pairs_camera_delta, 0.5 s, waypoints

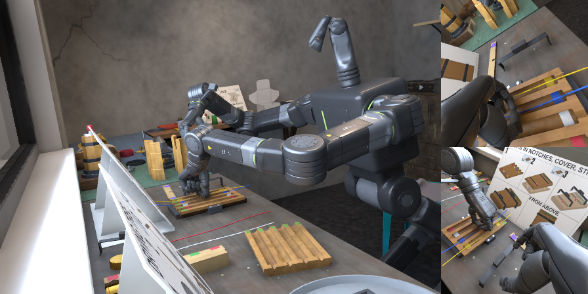R -71 -7 1377, 38 91 -15, -74 21 -64, 35, tips 15 12 124, 15 81 125, 6 43 74, -10 40 66, -21 39 59. L -52 156 1209, 21 96 18, 52 5 -85, 0, tips 18 -39 105, 19 -54 107, 6 -44 69, -10 -42 59, -22 -40 54. Base. Camera 390, -12 -98 -18

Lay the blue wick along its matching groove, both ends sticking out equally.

R: position x=+0 y=+0 z=-1 rotation rx=+0.0 ry=+0.2 rz=+0.1 grip=+1 thumb thumb_x=-1 thumb_y=-1 thumb_z=+0 index index_x=+0 index_y=+1 index_z=+0 middle middle_x=+0 middle_y=+0 middle_z=-1 ring ring_x=+0 ring_y=+0 ring_z=+0 little little_x=+0 little_y=+0 little_z=+0 | L: position x=-2 y=-11 z=-2 grip=+4 thumb thumb_x=+0 thumb_y=+6 thumb_z=+1 index index_x=-2 index_y=-7 index_z=+1 middle middle_x=+0 middle_y=+0 middle_z=+5 ring ring_x=+0 ring_y=+0 ring_z=+4 little little_x=+0 little_y=+1 little_z=+4 | base forward=+0 left=-1 turn_left=+0.0
